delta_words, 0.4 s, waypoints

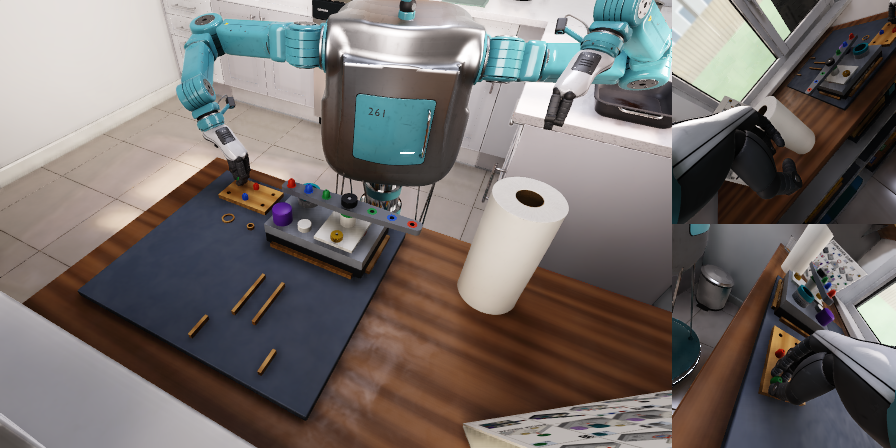R -234 606 814, 0 100 0, 69 0 -72, 8, tips 16 33 125, 24 56 126, 6 56 126. L 427 370 683, 0 100 0, 62 0 79, 12, tips 17 -27 106, 18 -66 108, 7 -43 74. Base. Camera 650, 2 68 73, 100 -2 0

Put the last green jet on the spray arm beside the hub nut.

R left 1 up 5 close 8t500507499i499497498m500498498 L right 0 open 1t500500500i501500500m500500500 B500500500
